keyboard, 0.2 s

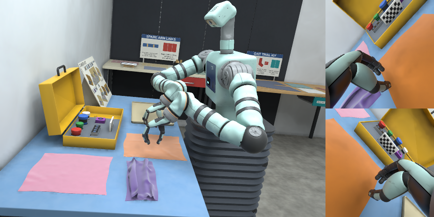R -5 429 1200, -1 100 0, -100 -1 -8, 26, tips 13 20 104, 17 59 106, 4 58 105. L 8 428 1008, -1 100 0, 100 1 7, 26, tips 13 -20 104, 18 -58 106, 4 -58 105. Base. Camera 488, 3 28 96, 99 -11 0

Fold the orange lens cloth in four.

R> d7 f19 s3 L> d7 f19 s1 x1
